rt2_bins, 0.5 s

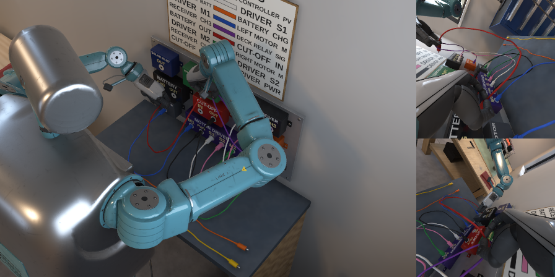R 499 -24 350, 31 -18 -93, 5 98 -17, 0, tips 18 36 106, 19 54 108, 6 45 65. L 512 178 172, 33 -15 -93, -4 98 -18, 0, tips 18 -36 106, 19 -53 108, 6 -44 65. Base. Camera -295 -671 1308, 52 42 -74, 64 -77 0

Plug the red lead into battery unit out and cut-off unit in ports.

0 133 130 134 128 127 135 255 128 128 128 128 128 128 128 128 128 132 128 128 128 128 128 253 128 128 128 128 127 129 128 128 130 128 128 128
